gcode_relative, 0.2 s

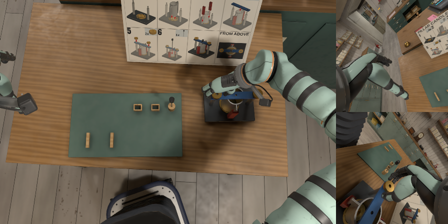R 409 -393 1002, 0 0 -100, 29 96 0, 36, tips 13 15 104, 20 63 105, 5 63 105. L 467 29 1350, 0 0 -100, -100 0 0, 81, tips 13 10 103, 18 -89 104, 3 -90 105. Base. Camera 226 -174 1829, 21 -7 -98, -32 -95 0

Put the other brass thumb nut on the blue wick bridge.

T1 G91 G1 X0.0 Y0.0 Z0.0 A0.1 B-0.2 C23.2 S35.5
T2 G91 G1 X0.3 Y-0.1 Z-0.1
